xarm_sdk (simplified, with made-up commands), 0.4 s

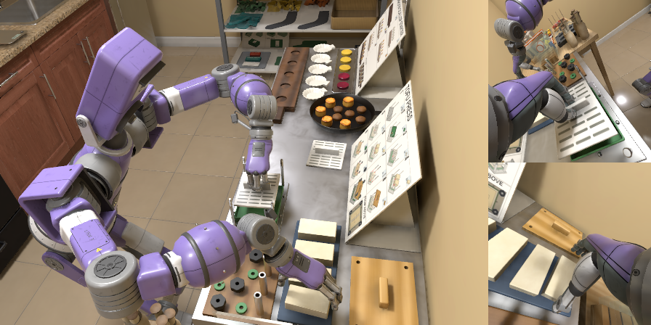R 641 -215 67, -1 0 -100, 99 -11 -1, 96, tips 15 -18 120, 21 111 121, 4 112 122, -12 112 119. L 460 80 98, 1 0 -100, -5 100 0, 3, tips 15 -37 124, 23 -54 126, 6 -55 125, -10 -43 55. Base. Camera 705 -759 936, -24 72 -65, 97 23 -10
right.set_servo_cartesian([641.2, -214.8, 66.5, -179.7, -0.1, 83.5])
right.set_gripper_position(850)
right.move_thumb(14.7, -17.6, 119.7)
right.move_index(21.0, 111.4, 121.1)
right.move_middle(4.0, 112.2, 122.1)
right.move_ring(-12.5, 112.1, 118.6)
left.set_servo_cartesian([460.3, 80.1, 98.4, 179.8, 0.3, -176.9])
left.set_gripper_position(25)
left.move_thumb(15.1, -36.8, 124.4)
left.move_index(23.5, -54.1, 125.7)
left.move_middle(5.7, -55.1, 125.0)
left.move_ring(-9.8, -42.9, 55.4)
base.move(0.0, 0.0, 0.0)

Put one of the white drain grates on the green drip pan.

right.set_servo_cartesian([641.0, -214.9, 66.8, -179.7, -0.1, 83.5])
right.move_thumb(14.8, -18.3, 119.8)
right.move_index(20.9, 111.4, 121.1)
right.move_middle(4.0, 112.4, 122.0)
right.move_ring(-12.6, 112.3, 119.0)
left.set_servo_cartesian([460.4, 80.0, 62.3, 179.9, 0.4, -177.0])
left.set_gripper_position(0)
left.move_thumb(17.2, -54.7, 117.6)
left.move_index(21.4, -44.4, 121.7)
left.move_middle(5.4, -47.3, 120.9)
left.move_ring(-9.8, -42.5, 55.8)
